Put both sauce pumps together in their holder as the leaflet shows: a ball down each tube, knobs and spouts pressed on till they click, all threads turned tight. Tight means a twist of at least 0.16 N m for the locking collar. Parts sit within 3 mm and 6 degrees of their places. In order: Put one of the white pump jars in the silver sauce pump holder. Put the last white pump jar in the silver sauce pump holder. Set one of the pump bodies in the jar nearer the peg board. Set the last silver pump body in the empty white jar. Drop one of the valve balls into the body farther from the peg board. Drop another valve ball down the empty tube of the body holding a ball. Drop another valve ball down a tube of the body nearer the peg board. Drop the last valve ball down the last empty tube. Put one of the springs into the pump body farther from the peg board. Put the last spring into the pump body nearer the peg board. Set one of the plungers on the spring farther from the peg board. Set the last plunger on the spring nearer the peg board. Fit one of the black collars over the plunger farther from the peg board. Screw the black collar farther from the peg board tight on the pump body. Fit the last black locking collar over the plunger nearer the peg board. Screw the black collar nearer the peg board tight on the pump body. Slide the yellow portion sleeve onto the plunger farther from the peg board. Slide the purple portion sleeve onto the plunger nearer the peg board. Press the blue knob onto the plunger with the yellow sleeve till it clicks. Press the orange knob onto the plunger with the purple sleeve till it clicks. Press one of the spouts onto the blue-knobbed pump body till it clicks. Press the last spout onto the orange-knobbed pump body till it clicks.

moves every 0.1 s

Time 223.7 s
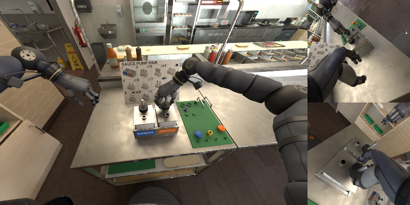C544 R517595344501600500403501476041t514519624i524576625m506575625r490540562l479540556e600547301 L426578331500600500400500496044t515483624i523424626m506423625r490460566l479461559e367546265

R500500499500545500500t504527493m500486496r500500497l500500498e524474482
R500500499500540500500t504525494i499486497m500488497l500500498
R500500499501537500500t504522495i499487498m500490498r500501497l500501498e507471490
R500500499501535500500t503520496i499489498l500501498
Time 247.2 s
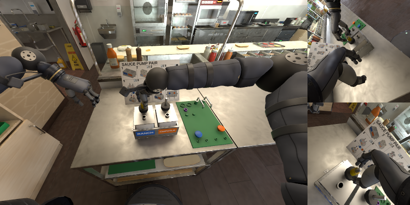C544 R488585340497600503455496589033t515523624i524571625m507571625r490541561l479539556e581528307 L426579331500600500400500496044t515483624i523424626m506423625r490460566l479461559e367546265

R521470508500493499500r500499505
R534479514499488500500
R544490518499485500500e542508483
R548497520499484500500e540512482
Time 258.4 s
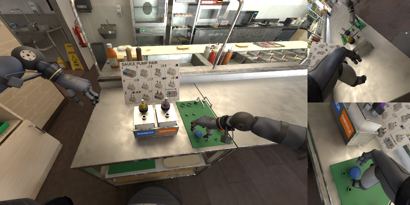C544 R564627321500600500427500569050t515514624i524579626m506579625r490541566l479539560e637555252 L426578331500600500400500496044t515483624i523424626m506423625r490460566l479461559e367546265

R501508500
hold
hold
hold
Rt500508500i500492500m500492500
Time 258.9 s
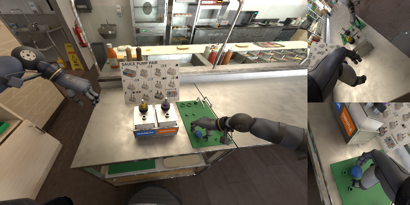C544 R564628321500600500427500569050t515514624i524579626m506579625r490541566l479539560e637555252 L426578331500600500400500496044t515483624i523424626m506423625r490460566l479461559e367546265

Rt500512500i500488500m500488500
Rt500512500i500488500m500488500
Rt500510500i500494500m500495500
Rt501505499i500497499m500498499
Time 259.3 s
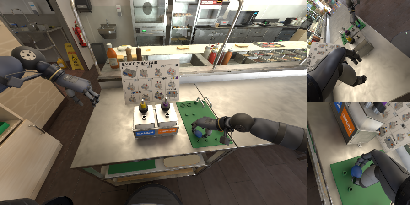C544 R564628321500600500427500569033t515522625i524570626m506570626r490541566l479539560e637555252 L426578331500600500400500496044t515483624i523424626m506423625r490460566l479461559e367546265

Rt502518495i499491497m500492496r500500497l500500498
Rt503530490i498485495m500486494
Rt503533488i498483495m500484494l501500497
R499495500t503533488i498482495m499483494r500500497l501501497
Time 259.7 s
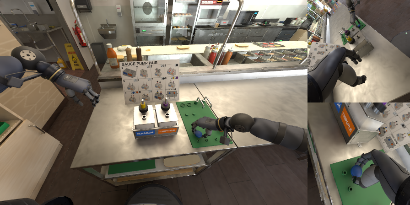C544 R564628320500600500427500569031t515524624i524569625m507570625r490541563l479539557e637555252 L426578331500600500400500496044t515483624i523424626m506423625r490460566l479461559e367546265

R497486500t503533488
R491475502r500500497l500500498e499490505
R482467505r500500497l500500498e497490512
R474463507e494491520
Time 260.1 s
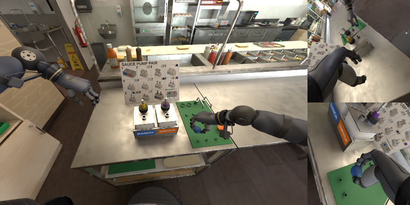C544 R558616322500600500427500569030t515524624i525569625m505569625r490541560l479539554e636552254 L426579331500600500400500496044t515483624i523424626m506423625r490460566l479461559e367546266

R469463508r500501497l500501498
R466462509
R465463509
R465463509i497481495r499501498l500501498
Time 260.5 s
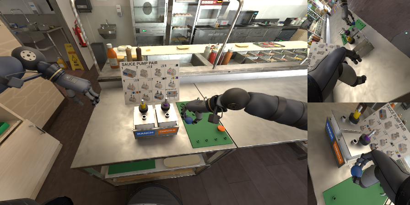C544 R544600326500600500427500569030t515524624i525569625m505569625r490541558l479540553e631548267 L426579331500600500400500496044t515483624i523424626m506423625r490460566l479461559e367546265

R465463509
R464465509e478480532
R462467510e475479532
R460469511e471480532
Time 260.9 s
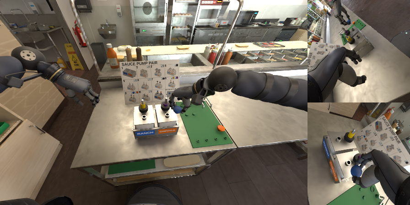C544 R527584330500600500427500569030t515524624i525569626m505569625r490542556l478541551e621539282 L426578331500600500400500496044t515483624i523424626m506423625r490460566l479461559e367546265

R458472511e466481532
R457476511e464483530
R455479511e461484528
R454481512e460485525
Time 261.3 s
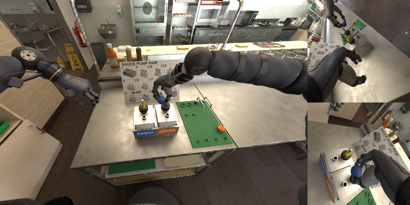C544 R507574335500600499427501569030t515524624i525569626m505569625r490542556l478541551e605531296 L426578331500600500400500496044t515483624i523424626m506423625r490460566l479461559e367546265

R454482512e456486523
R456486511e459489519
R461495510e463494515
R472505507
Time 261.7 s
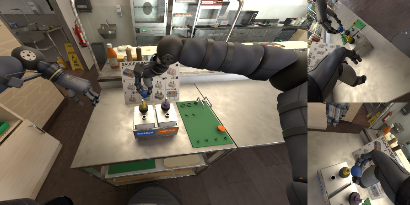C544 R489570340500600499427501569030t515524624i525569626m505569625r490542556l478541551e587526304 L426578331500600500400500496044t515483624i523424626m506423625r490460566l479461559e368546265

R486513503
R497513501
R501507500
hold
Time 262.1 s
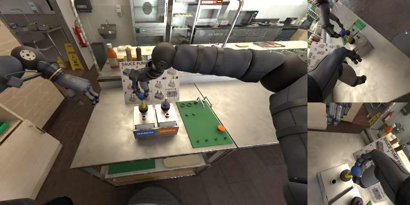C544 R487574341500600500427500569030t515524624i525569626m505569625r490542556l478541551e583528306 L426578331500600500400500496044t515483624i523424626m506423625r490460566l479461559e367546265

hold
hold
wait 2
Rt504533488i496481494r500501499l500501500
hold
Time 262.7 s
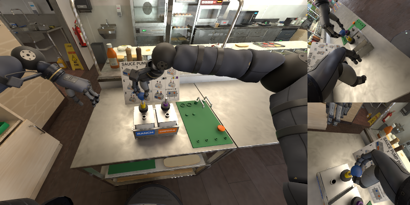C544 R487574341500600500427500569030t515524624i524569626m505569625r490542556l478541551e584529306 L426578331500600500400500496044t515483624i523424626m506423625r490460566l479461559e367546265

hold
R502501500499500503500
R503502500499500505500
R503505499499500504500
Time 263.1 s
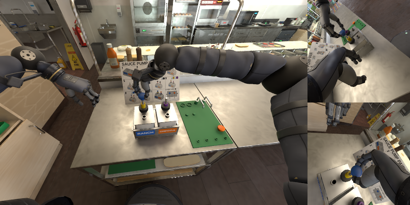C544 R488574341496600499427498569030t515524624i523569626m505569625r490543556l478542551e586530306 L426578331500600500400500496044t515483624i523424626m506423625r490460566l479461559e368546265

R501508499500500503500
R500509500
R499510500
R500511500
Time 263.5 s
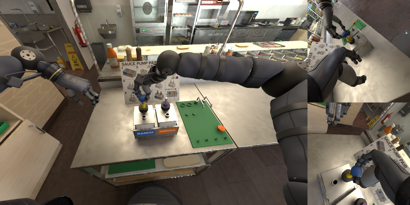C544 R488578341494600499428496569030t515524624i523569626m505569625r490543556l478542551e587533306 L426578331500600500400500496044t515483624i523424626m506423625r490460566l479461559e368546265

R500511500
R501513500
R500516500
R500515500
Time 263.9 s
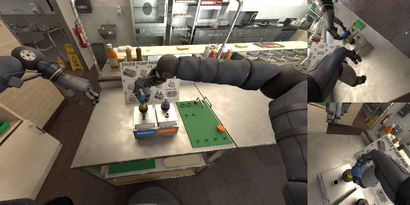C544 R487580341493600500428495569030t515523624i523569626m505569625r490543556l478542551e587535307 L426578331500600500400500496044t515483624i523424626m506423625r490460566l479461559e367546266

R501514500
R501509501
R501503501e499497500
R500496500e499493499
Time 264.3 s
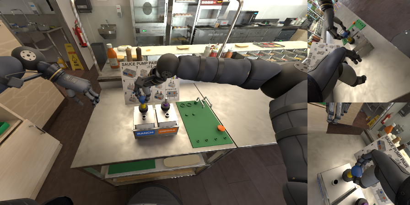C544 R488580341494600499428496569030t515523624i523569626m505569625r490543556l478542551e587534306 L426579331500600500400500496044t515483624i523424626m506423625r490460566l479461559e367546266

R500489500
R500484500
R500485499
hold
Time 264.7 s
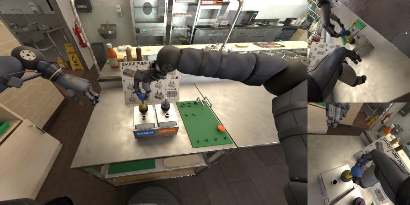C544 R488574341494600499428496569030t515523624i523569626m505569625r490543556l478542551e587531306 L426578331500600500400500496044t515483624i523424626m506423625r490460566l479461559e367546266

hold
R500499501
hold
R500500500
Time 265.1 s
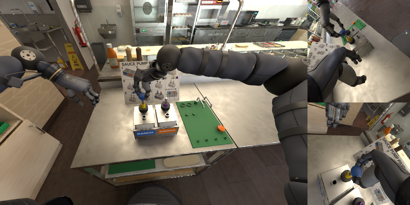C544 R488574341494600499428496569030t515523624i523569626m505569625r490543556l478542551e587531305 L426578331500600500400500496044t515483624i523424626m506423625r490460566l479461559e367546265

R499505500
R499510500
R500512500
R500511500
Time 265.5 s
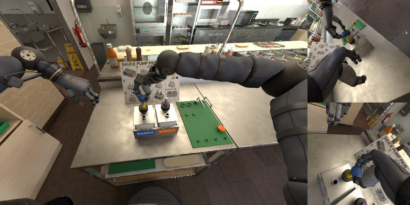C544 R488578341494600499428497569030t515523624i523569626m505569625r490543556l478542551e587533306 L426578331500600500400500496044t515483624i523424626m506423625r490460566l479461559e367546265

R500507500
hold
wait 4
Rt503533488i499482494
hold
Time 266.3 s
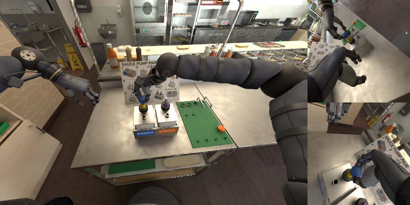C544 R488579341494600499428497569030t515523624i523569626m505569625r490543556l478542551e587534306 L426578331500600500400500496044t515483624i523424626m506423625r490460566l479461559e367546265

hold
hold
Rt501519495i498490498m500491497
R499499500t500502500i500499500m500499500
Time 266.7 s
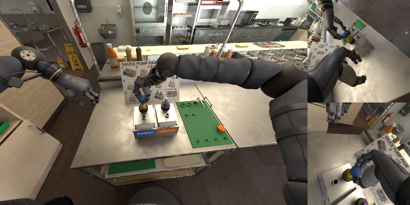C544 R488579341494600499428497569031t515523624i524569626m505569625r490543556l478542551e587534306 L426578331500600500400500496044t515483624i523424626m506423625r490460566l479461559e367546265

Rt500499500i500501500m500501500
R500499500t500498500i500502500m500503500
Rt500497500i500504500m500504500
Rt500494500i500507500m500507500r500499502l500499501
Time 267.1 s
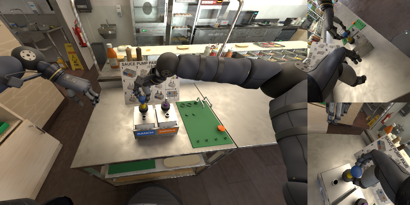C544 R487579341494600499428496569036t515520624i524572626m505572625r490543556l478542551e587533306 L426578331500600500400500496044t515483624i523424626m506423625r490460566l479461559e368546265

R500499500t500493500i500508500m501508500r500499504l501498503
Rt500495500r500497504l501498506
Rt500498500m501503500r500499506l501499503
R501498500r500499503
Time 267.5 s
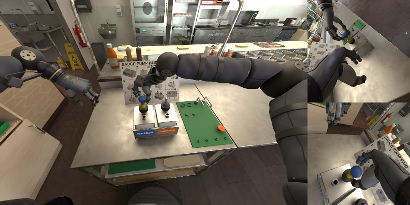C544 R487579341494600499428496569050t515514624i524579626m506580626r490540560l478540556e587533306 L426578331500600500400500496044t515483624i523424626m506423625r490460566l479461559e368546265

R502490499r500500502l500500502
R506483499r500500502
R521485498e518491490
R538491496r500500502l500500502
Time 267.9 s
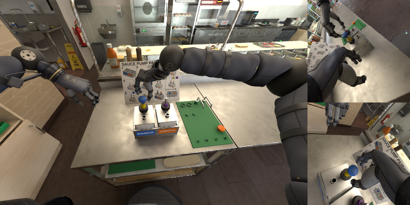C544 R492573340494600499428496569050t515514624i524580626m506580626r490540564l478540557e591531304 L426578331501600500400500496044t515483624i523424626m506423625r490460566l479461559e368546265

R548499495500500499500r500500502
R552506495r500500502
R552509495
R550510495500500499500l501499501e538511471
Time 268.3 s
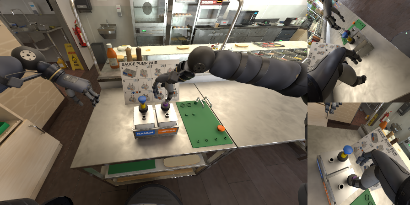C544 R514575338494600499428496569051t515514624i524580626m506580626r490540566l478540559e609535293 L426578331500600500400500496044t515483624i523424626m506423625r490460566l479461559e367546265

R550513495500500498500e535510469
R550515495e533513467
R548518495e530514466
R547521495499500499500
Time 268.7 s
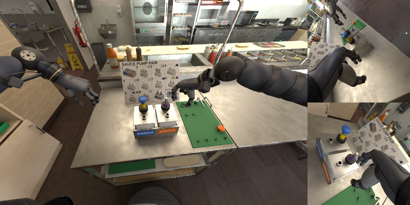C544 R536581336496600500428497569051t515514624i524580626m506580626r490540566l479539560e624540279 L426578331500600500400500496044t515483624i523424626m506423625r490460566l479461559e367546265

R546523495
R546524496500500499500
R547523496
R547523495500500498500
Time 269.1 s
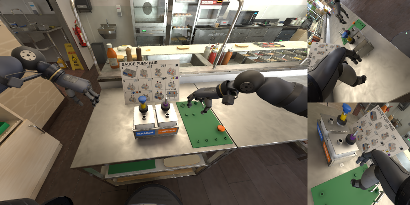C544 R557592334497600499428498569051t515514624i524580626m506580626r490540566l479539560e633547263 L426578331500600500400500496044t515483624i523424626m506423625r490460566l479461559e367546265

R546523495
R546523496
R546523496500500499500
R546523495
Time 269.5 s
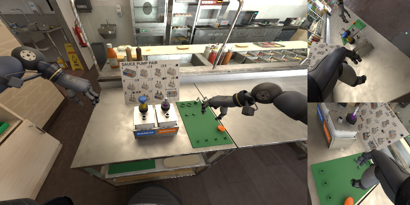C544 R577602332499600500427499569051t515514624i524580626m506580626r490540566l479539560e638551249 L426578331500600500400500496044t515483624i523424626m506423625r490460566l479461559e367546265

R547523495500500499500
R545524496
R537526497500500499500
R527528497
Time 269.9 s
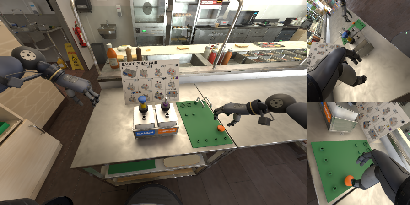C544 R596613330499600500427500569051t515514624i524580626m506580626r490540566l479539560e639552241 L426578331500600500400500496044t515483624i523424626m506423625r490460566l479461559e367546266

R515525499
R506519500
R501511500
hold
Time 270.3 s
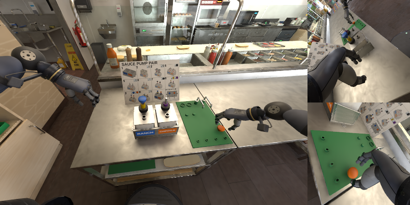C544 R601622330500600499427500569051t515514624i524580626m506580626r490540566l479539560e639553241 L426578331500600500400500496044t515483624i523424626m506423625r490460566l479461559e367546265

hold
hold
R499506500
R499513500e500500505
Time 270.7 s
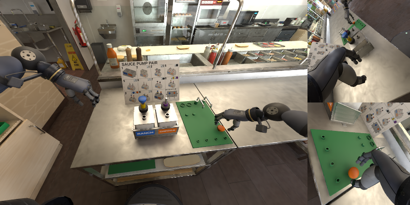C544 R600624330500600499427500569051t515514624i524580626m506580626r490540566l479539560e639554242 L426578331500600500400500496044t515483624i523424626m506423625r490460566l479461559e367546266

R500515500e500498504
R501512500
R500507500
hold
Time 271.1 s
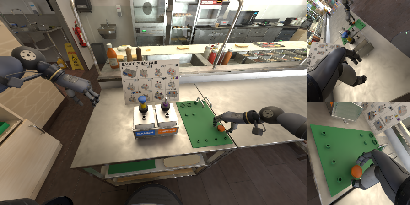C544 R600628330500600500427500569051t515514624i524580626m506580626r490540566l479539560e639554243 L426578331500600500400500496044t515483624i523424626m506423625r490460566l479461559e367546265

R500500500
hold
Rt500504500i500495500m500495500
Rt500512500i500487500m500488500
Rt500512500i500486500m500488500
Rt500511500i499492500m500489500
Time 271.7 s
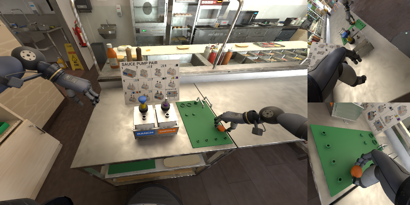C544 R600628330500600500427500569034t515521625i525569627m506570626r490540566l479539560e639554243 L426578331500600500400500496044t515483624i523424626m506423625r490460566l479461559e367546265

Rt500504499i499495499m500497499
Rt502518495i498489496m500492496r500500498l500500498
Rt503531489i498484494m499487493r500500497
Rt504535487i498483494m499485493l501500497
